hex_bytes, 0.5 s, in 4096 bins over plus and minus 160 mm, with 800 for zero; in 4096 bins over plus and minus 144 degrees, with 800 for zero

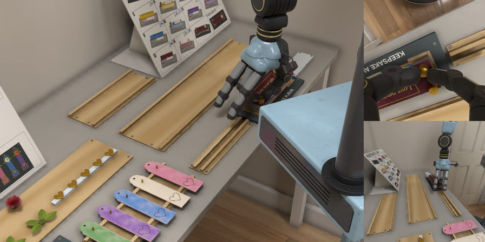R 199 802 1175, -3 100 -2, -87 -3 -49, 8, tips 0 -18 158, 30 110 168, 0 13 161, -30 110 168. Camera 853, 0 60 80, 100 1 0

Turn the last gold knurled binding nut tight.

7E37F980C8057E4B66FFF80080080080079884180080080080079883F
